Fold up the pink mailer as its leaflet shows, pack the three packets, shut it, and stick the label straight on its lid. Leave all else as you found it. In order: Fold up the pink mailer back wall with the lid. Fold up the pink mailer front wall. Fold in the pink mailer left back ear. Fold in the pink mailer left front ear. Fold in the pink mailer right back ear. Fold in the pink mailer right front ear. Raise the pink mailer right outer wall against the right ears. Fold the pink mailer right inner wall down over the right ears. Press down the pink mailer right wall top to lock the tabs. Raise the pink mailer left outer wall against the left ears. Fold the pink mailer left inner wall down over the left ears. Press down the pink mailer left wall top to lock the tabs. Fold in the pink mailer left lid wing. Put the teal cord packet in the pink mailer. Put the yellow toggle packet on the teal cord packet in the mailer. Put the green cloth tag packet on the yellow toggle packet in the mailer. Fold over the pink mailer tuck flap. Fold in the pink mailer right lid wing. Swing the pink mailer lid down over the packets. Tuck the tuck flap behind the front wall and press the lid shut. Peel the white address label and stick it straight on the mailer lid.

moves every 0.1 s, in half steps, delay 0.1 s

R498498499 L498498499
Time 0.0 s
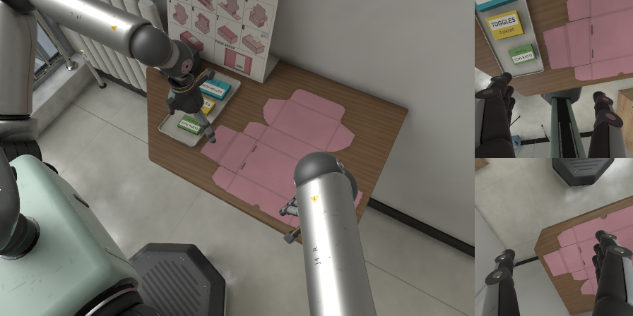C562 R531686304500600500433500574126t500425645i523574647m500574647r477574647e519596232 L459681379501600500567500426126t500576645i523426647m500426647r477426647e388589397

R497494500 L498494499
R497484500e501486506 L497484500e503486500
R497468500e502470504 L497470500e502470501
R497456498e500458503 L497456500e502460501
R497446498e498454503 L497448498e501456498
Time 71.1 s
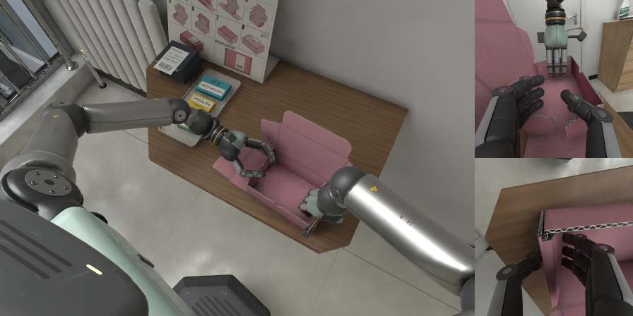C562 R544720324505598519419493558020t500482643i523521646m500519646r477518646e574612255 L506705354580518442440529426026t500520643i523476646m500476646r477476646e385654363

R504496495t500518493m500489497r500489497
R504496495t500518492i500490497m500488496r500488496
hold
Rt500518491i500491497m500489496r500488496
R501498497t500519492i500492498m500489497
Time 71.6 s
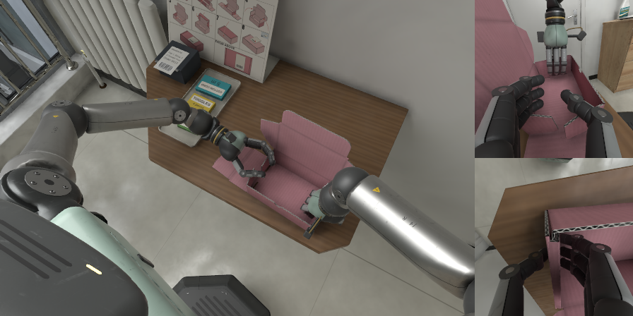C562 R544719323505598519419493558011t500486643i523516645m500515645r477514645e574612255 L506705354580518442440529426026t500520643i523476646m500476646r477476646e385654363

Rt500519491r500489497
Rt500519491i500493498m500490497r500489497
Rt500519491i500494498m500490497r500489497
Rt500519490i500493498r500488496
R497496499t500521489i500492497m500489496r500487495
Rt500522488m500488496
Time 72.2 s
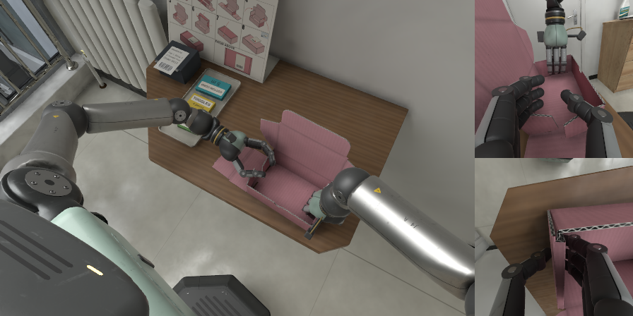C562 R545719323505598518419493558004t500490642i523511644m500511645r477511645e574612254 L506705354580518442439529426026t500520643i523476646m500476646r477476646e385654363

R497496499i500491496m500487495r500486494
Rt500523487
hold
hold
R498502501499502498500
R498508501495502496500
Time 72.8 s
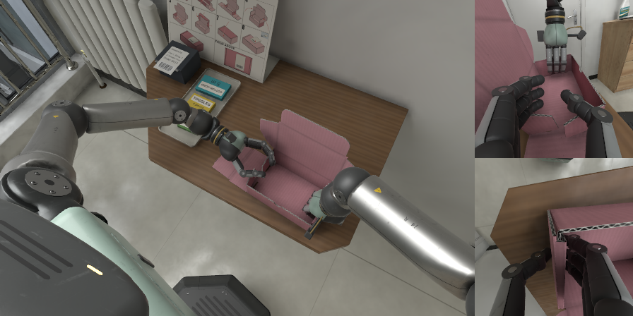C562 R545719323505598518419494559003t500490642i523511644m500511645r477511645e574612255 L506705354580518442440529426026t500520643i523476646m500476646r477476646e385654363

R498510501493502492500
R498510501492504489500
R496512502486506483500
R495512503483506477500e448498571
R496510502487504484500 L497514495
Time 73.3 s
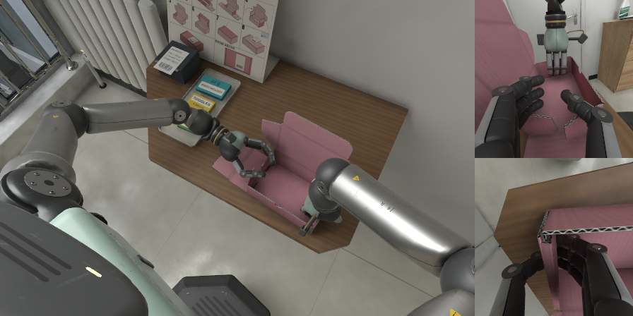C562 R545721323519598508421510561003t500489643i523510643m500510645r477510645e566611266 L506705354580518442440529426026t500520643i523476646m500476646r477476646e385654363

hold
Rt500525485i500493498
R499510498500500500500
hold
hold
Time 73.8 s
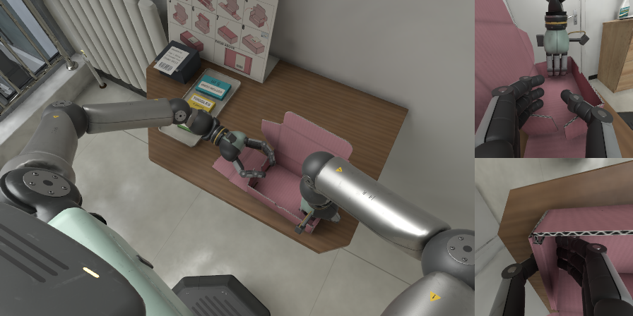C562 R545721323521597506422513561004t500489643i523510644m500510644r477509644e564611268 L506705354580518442439529426026t500520643i523476646m500476646r477476646e386654363

R499508498t500520490i500495499m500491497r500491497 L497492495
R499506498t500507497i500498499m500497499r500497499 L490470499t500508502i500496501m500496501r500497501
R499504498t500499500i500501500m500501500r500501500 L466458521t500513502i500490501m500490501r500491501
R499500498 L440460544503502496500t500515501i500487500m500487500r500487500
R501488497i500501500m500501500r500501500 L429472554517508493500t500513500i500489500m500489500r500489500
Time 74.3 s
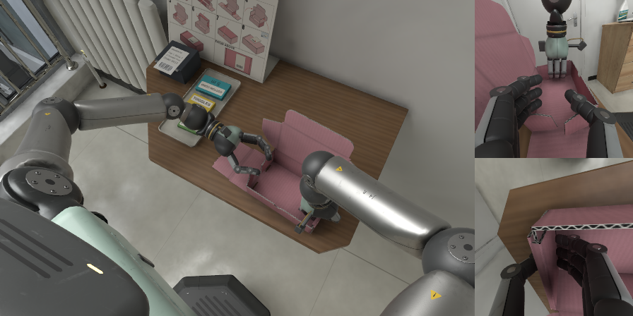C562 R545721323521598506422513561007t500486644i523511644m500511645r477510644e564611268 L501700357580518442440528425041t500529645i523471647m500471647r477471647e382651363

R501470497t500500499i500501500m500501500r500501500 L435484551533516489500
R501442497t500498499i500503500m500503500r500503500 L449496544547522486500t500504500
R503424496t500492500i500508501m500509501r500509501 L460502535553524485500
R511420492496500505500t500486501i500513502m500513501r500513501 L468504529550524484500
R521430484491500512500t500485501i500516502m500514501r500514501e510444476 L470506525545522487500
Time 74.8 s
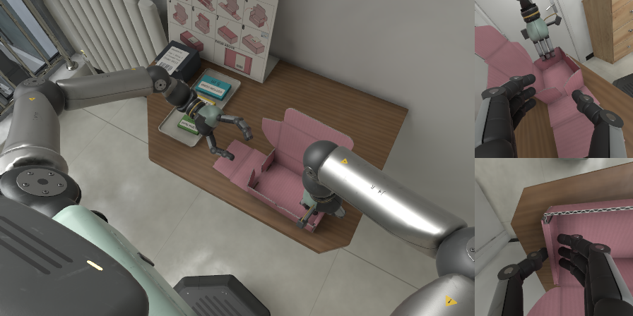C562 R545708323521598505422513561017t500482643i523516644m500517645r477517645e566604266 L487698370573531439434558452059t500539645i523462647m500462647r477463647e378638367

R531456477485500519500t500486501i500516502m500514501r500514501e508450477 L483504514527514492500
R538482473484500520500t500487501i500514501m500512501r500512501e513478477
R526498481490500515500i500508501r500509501e508498489 L500500496503500501500
Rm500505500r500505500e502504499
Ri500501500
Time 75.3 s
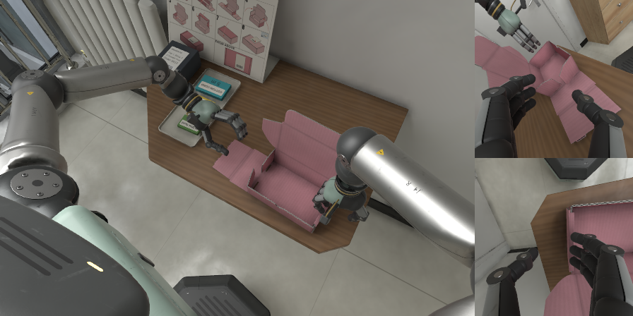C562 R552700318507600495420509560052t500464645i523536647m500534647r477534647e569595260 L483699373569539439434568468059t500539645i523462647m500462647r477462647e379634369

R498498496
hold
hold
R503500496 L503498496
R502500495 L504498495
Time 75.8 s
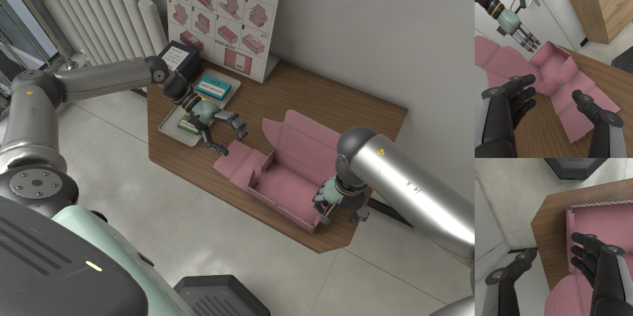C562 R552700318507600495420509560056t500463645i523536647m500536646r477536646e569595260 L483699373570539439434568468059t500539645i523462647m500462647r477462647e379634369

hold
L500498496
hold
hold
R505514502500498500500 L490504503519508494500
R510528506 L482508510537518489500
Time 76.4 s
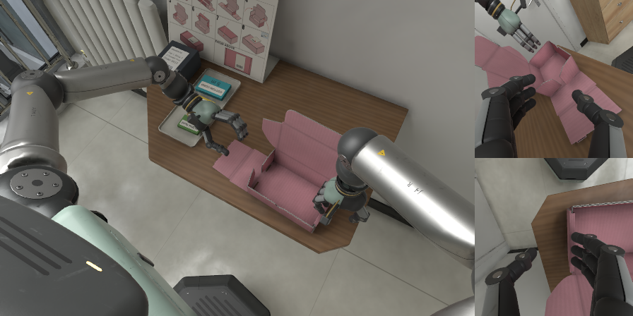C562 R552701318507600495420509560056t500463645i523536647m500536646r477536646e569595260 L484699372569539439434569469059t500539645i523462647m500462647r477462647e379634369

R509530504 L480508513547522486500
R504526500 L478510514549520485500
R505532497 L477510512547520486500
R505540497m500503501r500503501 L481514515547520486500
R507540496i500504502m500504502r500504502 L485526515542518489500
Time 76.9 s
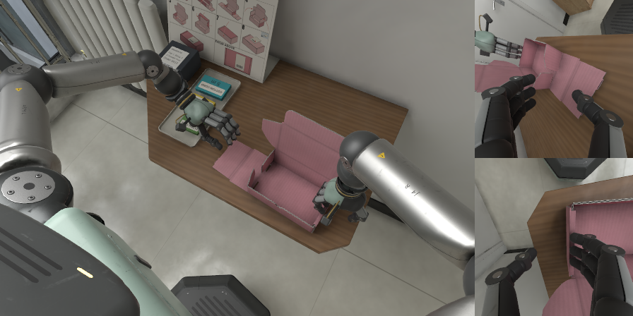C562 R552705320505600497419506559052t500463645i523532645m500532645r477532645e570599260 L476703377565556449445581519059t500539645i523462647m500462647r477462647e376628369

Ri500505503 L488538511534516491500e496494500
Ri500506503m500506503r500507503 L495544507519510494500
Ri500507503m500507503 L500542504
Ri500508504m500508504r500508504 L502528499
R508536493493502492500i500508504m500508504r500509504 L504510500
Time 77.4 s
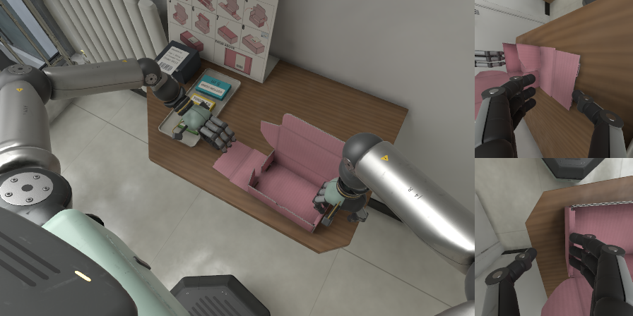C562 R552705320504600498419504558053t500463645i523533645m500533645r477533645e570600259 L474713378564561453451579536059t500539645i523462647m500462647r477462647e376629369

Ri500509504m500509504
Rm500509503r500509503
Ri500509503r500510502
Rm500509502
Ri500509502m500510502r500510502 L502500504
Ri500510502 L503500505
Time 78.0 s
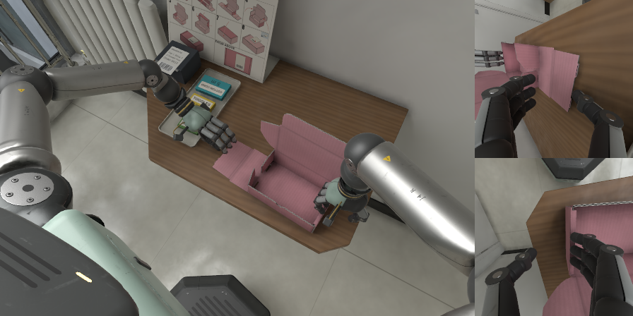C562 R552704319503600498419504558054t500463645i523534647m500534647r477534647e570599259 L475713378564561453451579536059t500539645i523462647m500462647r477462647e377630369

Rr500511502
Rm500510502
Ri500510502
Rm500510502r500511501
R505536497i500510502m500511502 L508498498
R504522498r500512501 L519490485
R504512498i500510502 L535484468
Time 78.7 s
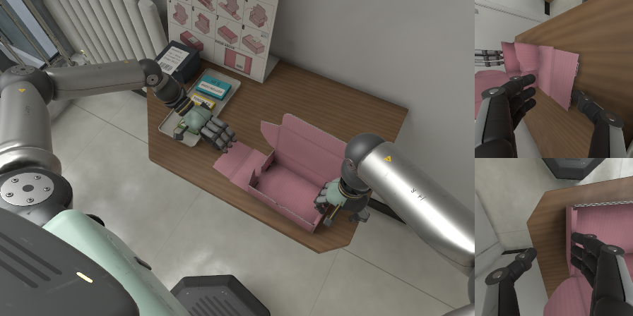C562 R553704319503600497419504558056t500463645i523536647m500536647r477536647e570599259 L475713378564561453450579536059t500539645i523462647m500462647r477462647e377630369

R502512499r500507501 L552484449498500496500
Ri500508501r500494499 L562488434496500493500
Rm500507501r500491499 L567492425493500492500
Ri500506501 L567494427493500492500
Ri500505501m500506501 L562498437493498492500
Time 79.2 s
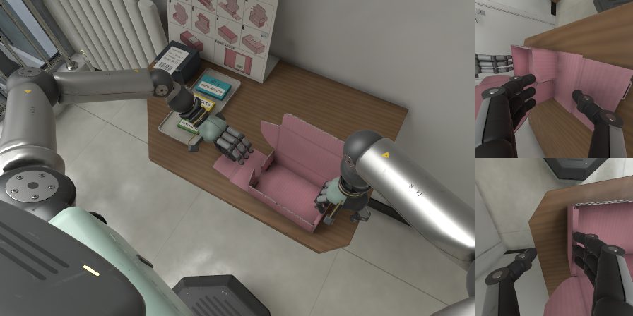C562 R553704319505600496419506558058t500463645i523539647m500539647r477540647e570599260 L489710365566558452454582534059t500539645i523462647m500462647r477462647e379633369

Rm500505501r500498500 L554500448496498493500e525518505
Ri500504500m500504500 L541500462
Ri500503500 L533500473
Rm500504500 L527502479
Rm500503501 L517500486
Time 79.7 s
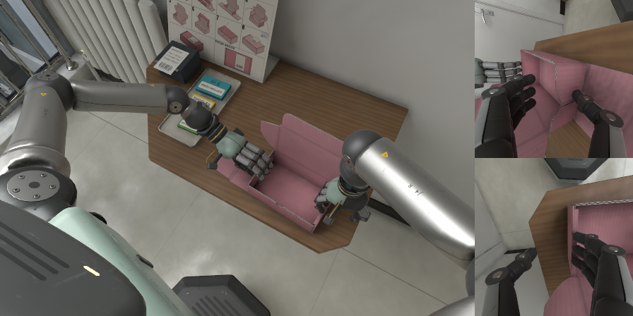C562 R553704319505600496419507558058t500463645i523538647m500538647r477536647e570599260 L502709352569553450457585531060t500539645i523462647m500462647r477462647e385637370

Ri500503501 L491498505
Ri500502501m500503501 L464498526
L442498548501500502500
Rm500502501 L430498563502500504500
Ri500501501 L427498571504500507500
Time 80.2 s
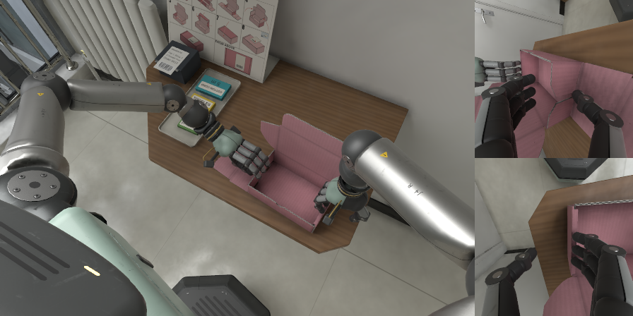C562 R553704319505600496419507558057t500463645i523538647m500538647r477536647e570599260 L495709358568554451456584532060t500539645i523462647m500462647r477462647e380634369

L430500572507502508500
Rm500502501 L430502572507502508500
Ri500501500m500502500r500501500 L439506565505500509500
Rm500501500 L459516545504500507500
L480522522
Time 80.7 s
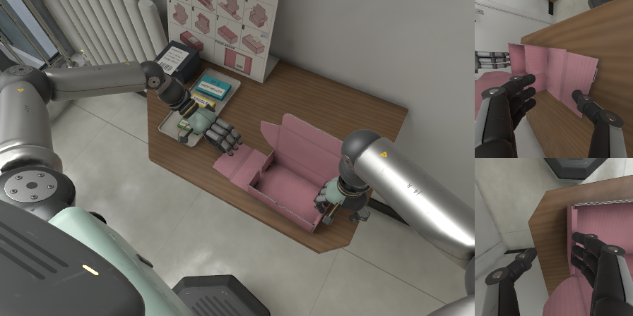C562 R553704319505600496419507559057t500463645i523537647m500537647r477535647e570599260 L478710376565560453451580535060t500539645i523462647m500462647r477462647e376629368

R507512492i500500501 L493516508
R510512490m500501501
R514512488r500502501
R513512486i500499501m500500501
R510512490
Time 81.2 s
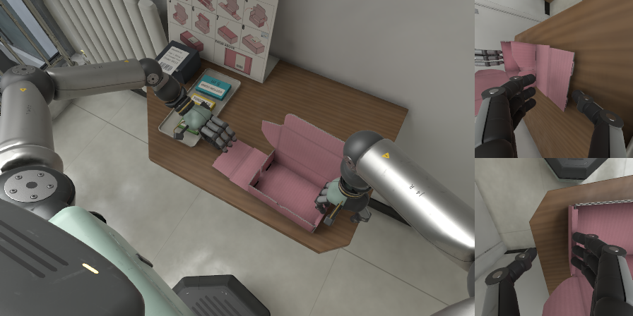C562 R554704319505600496419507559058t500463645i523538646m500538646r477536646e570599259 L475713380564561453451579536060t500539645i523462647m500462647r477462647e377630369

Ri500498501m500499501
Rr500502500 L501498497
Rm500499501
hold
hold
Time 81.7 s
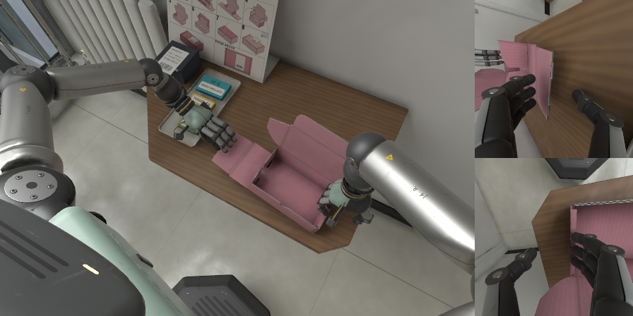C562 R555704318505600496419507559055t500463645i523536647m500536647r477535647e571599259 L475713379564561453450579536060t500539645i523462647m500462647r477462647e376630369

hold
Rm500502501r500499500
Rm500503501r500499500 L500498496
Ri500503501m500504501
Ri500504501
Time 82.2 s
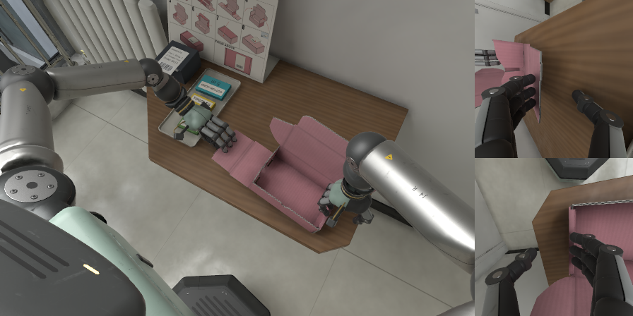C562 R555704318505600495419507559053t500463645i523534647m500534647r477536647e571599259 L475713379564561453450579536060t500539645i523462647m500462647r477462647e376630369

Rm500505501
Ri500505501
Rm500505501
Rm500505501
hold
